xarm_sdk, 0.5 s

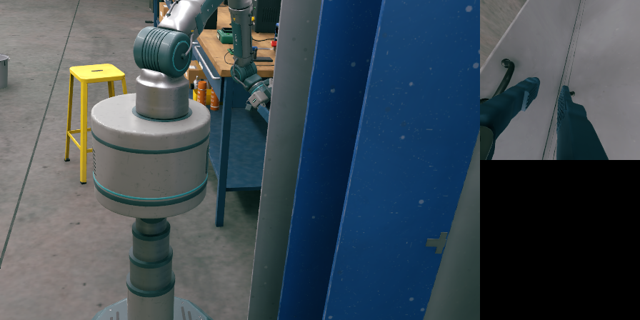R 491 230 908, 52 -61 -60, 76 65 1, 36. Camera -100 -1424 1583, 23 87 -43, 97 -22 8
arm.set_servo_cartesian([491.2, 230.5, 908.1, 179.5, 53.0, 129.8])
arm.set_gripper_position(342)

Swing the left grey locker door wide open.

arm.set_servo_cartesian([597.6, 182.8, 907.8, 180.6, 54.9, 138.3])
